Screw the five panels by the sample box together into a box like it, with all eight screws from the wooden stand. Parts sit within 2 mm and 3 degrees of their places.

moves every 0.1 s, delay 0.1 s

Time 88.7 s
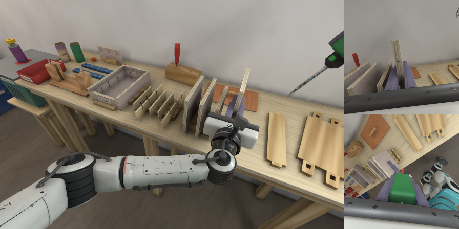C543 R581533325464592515526526407042e553470261 L555579357544501590590500456012e451581290 E500543

L493452498502500513500e495469518
L491460504503501523500e493459520
L489466509503502530500e492453519
L488470510503502533500e494450516
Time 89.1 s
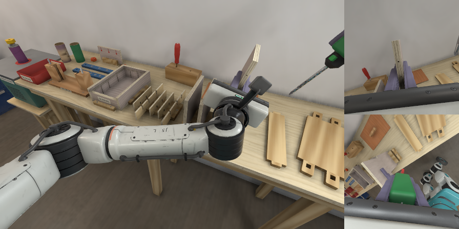C543 R581532325464592515526526407042e553470261 L552560357543509590586525456012e449567297 E500543

L485475510504501533500e494450512
L482480510503501532500
L477488510503501532500
L471495510503500533500
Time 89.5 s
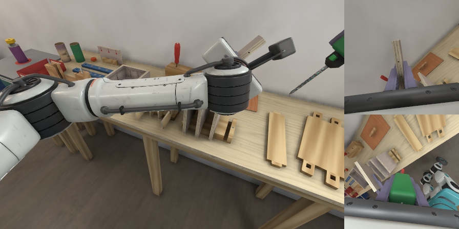C543 R581532325464592515526526407042e552470261 L545549362537525590562565456012e446545303 E500543

L466503510502499533500
L462509509502499533500e489473499
L459514509502498532500
L455519509501498532500
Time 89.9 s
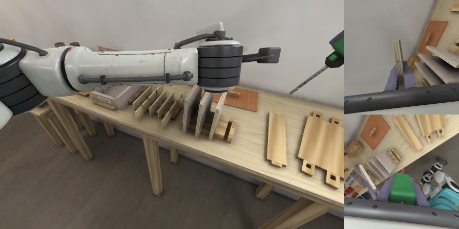C543 R581532325464592515526526407042e553470261 L529552366520536591522589460012e441531303 E500543

L453520509501497533500
L452517510501497533500
L453512509500497533500e492484497
L452507509500497532500e494483497
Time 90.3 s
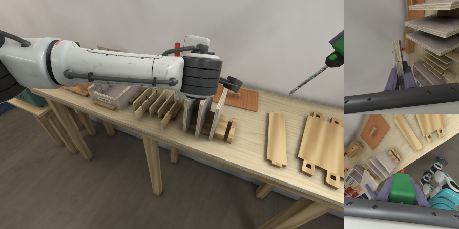C543 R581532325464592516526526407042e553470261 L509560371497539592478590462012e437526302 E500543

L452502509500496532500e495486497
L453498509499496533500e497485496
L454493509499496533500e498485496
L454488509499496532500e496483495
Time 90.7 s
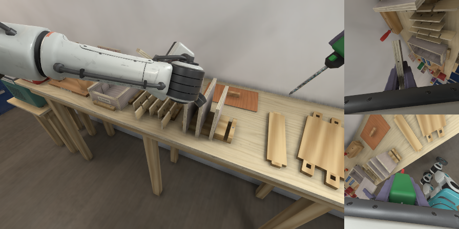C543 R581532325464592515526526407042e553470261 L488560375474532591439568459012e434519301 E500543

L454485509498495532500
L455482509498495532500
L457482509499495531500
L459483508499496530500
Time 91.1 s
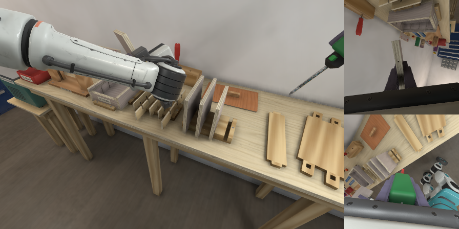C543 R581532325464592516526526407042e553470261 L468554380456516588417531453012e433512299 E500543

L467485506499496525500
L477489504499497517500
L487494502499498510500
L495497501
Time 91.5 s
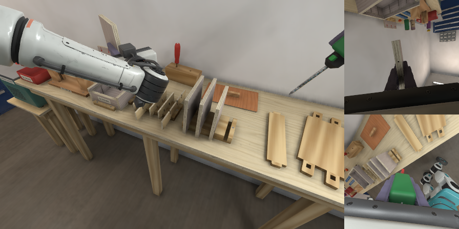C543 R581532325464592516526526407042e553470261 L455549382449501586414501449012e431509297 E500543

hold
hold
hold
B500500499
B500500495
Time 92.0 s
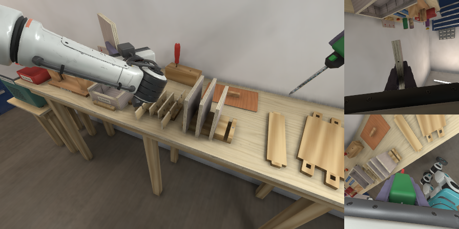C543 R581532325464592515526526407042e553470261 L454548383448500586414500448012e431508297 E500543

B500500490
B500500484
B500500479
B500500474
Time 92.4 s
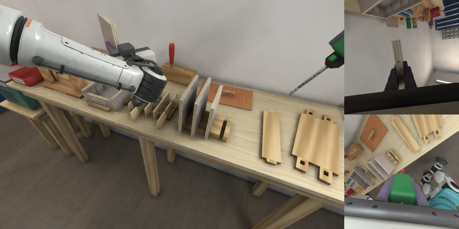C543 R581532325464592515526526407042e552470261 L454548383448500586414500448012e430508297 E500543

B500500469
R501499499 L501499500 B500500463
L501499500500501501500 B500500458
B500500454
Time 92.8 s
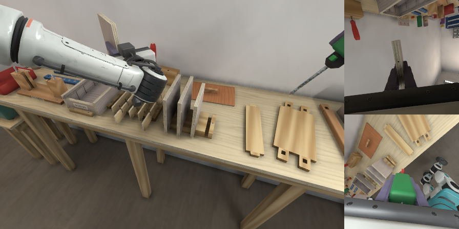C543 R581532325464592516526526407042e553470261 L454548383448500586414500448012e431508297 E500543

B500500450
B500500445
L501499500 B500500441
R501499499 B500500437
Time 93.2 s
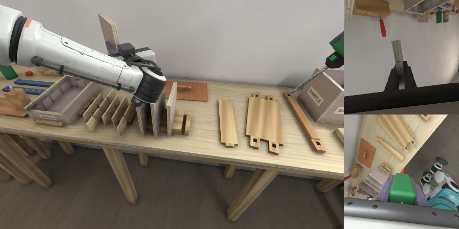C543 R581532325464592516526526407042e553470261 L454548383449500586414499449012e431508297 E500543

B500500434
B500500431
B500500428
B500500425
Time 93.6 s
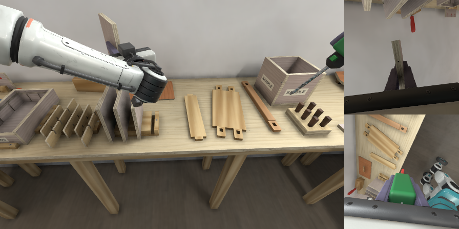C543 R581532325464592516526526407042e551470262 L455548383449500586414499449012e429508295 E500543

B500500423
B500500421
L501500499 B500500419
B500500417
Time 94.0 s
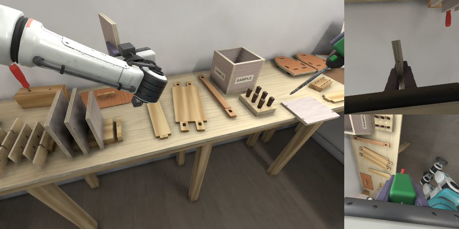C543 R581532325464592516526526407042e551470263 L455548383449500586414499449012e429508295 E500543

B500500416
B500500416
R500499499 B500500416
B500500415
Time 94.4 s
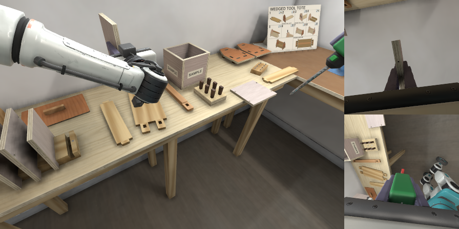C543 R581532325464592516526526407042e551470263 L455548383449500586414499449012e429509295 E500543

B500500415
B500500417
B500500418
B500500419
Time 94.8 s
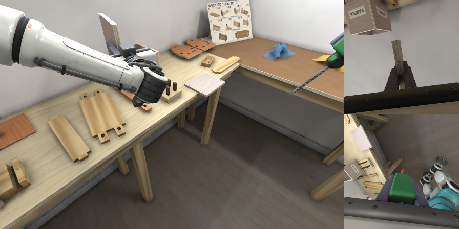C543 R581532325464592516526526407042e551470263 L455548383449500586414499449012e429509295 E500543

B500500421
B500500423
B500500425
B500500428
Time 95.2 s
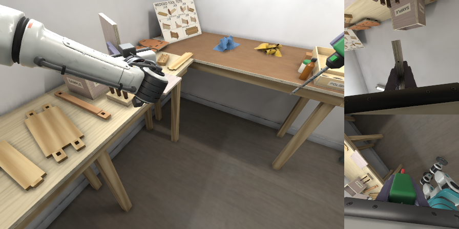C543 R581532325464592516526526407042e551470262 L455548383449500586414499449012e429509295 E500543

B500500431
L499499500 B500500434
B500500437
L499499499 B500500441
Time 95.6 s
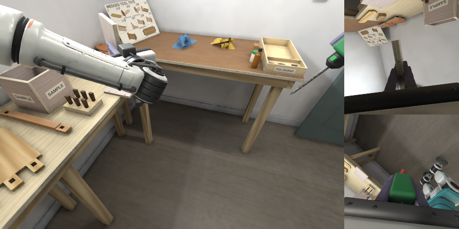C543 R581532325464592516526526407042e552470262 L455548383449500586414499449012e429509296 E500543

B500500446
B500500450
R499499500 B500500454
L499499500 B500500459
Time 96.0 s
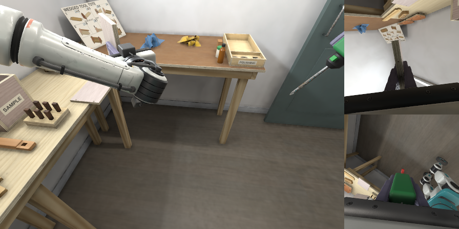C543 R581532325464592516526526407042e552470262 L455548383449500586414499449012e430508296 E500543

B500500464
B500500469
B500500474
L499500499 B500500479
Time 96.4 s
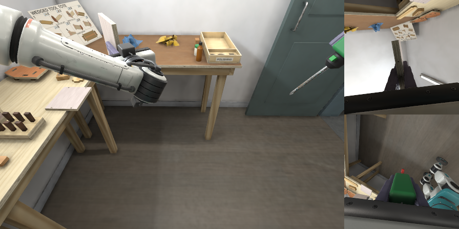C543 R581532325464592516526526407042e552470262 L454548383449500586414499449012e430508296 E500543

R499498500 B500500484
L498499499 B500500490
R499499500 B500500495
B502500499
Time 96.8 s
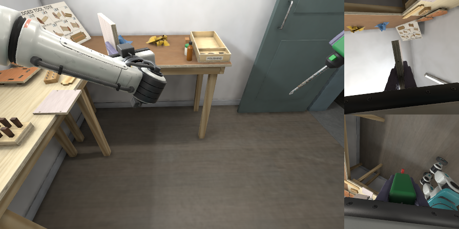C543 R581532325464592516526526407042e553470261 L454548383449500586414499449012e431508297 E500543

B509500500
L500500501 B517500501
B526500501
B534500500
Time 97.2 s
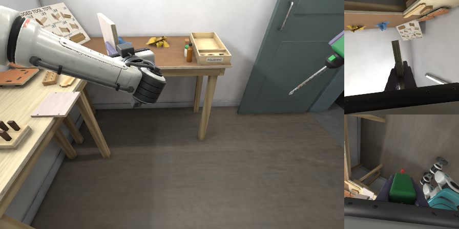C543 R581532325464592516526526407042e552470260 L454548383449500586414499449012e431508296 E500543

B541500500
B547500500
B553500501
B558500501
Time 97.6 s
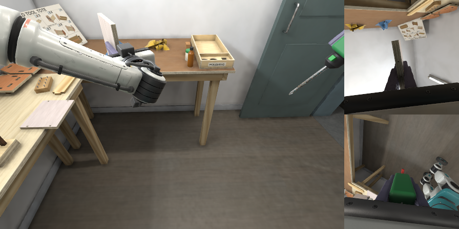C543 R581532325464592516526526407042e552470258 L454548383449500586414499449012e431508294 E500543

B562500501
B565500501
B567500501
B569500500
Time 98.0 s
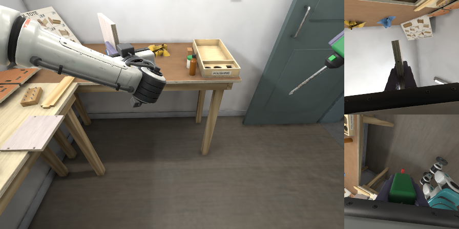C543 R581532325464592516526526407042e552470257 L454548383449500586414499449012e431508293 E500543

B570500500
B569500501
B567501501
B564501501
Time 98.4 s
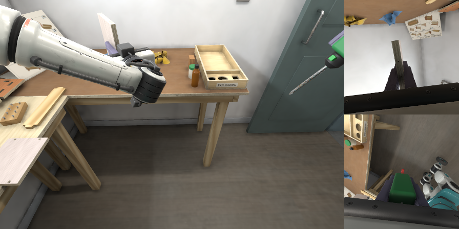C543 R581532325464592515526526407042e552470261 L454548383449500586414499449012e431508297 E500543

B561500501
B557500501
B552500501
B546500500
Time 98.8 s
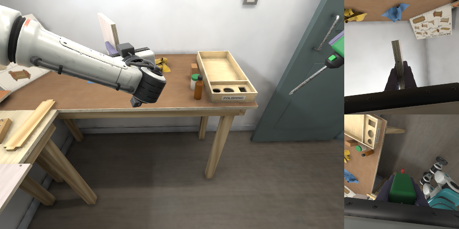C543 R581533325464592515526526407042e552470258 L454548383449500586414499449012e431508294 E500543

B539500500
B532500500
B524500501
B516500501
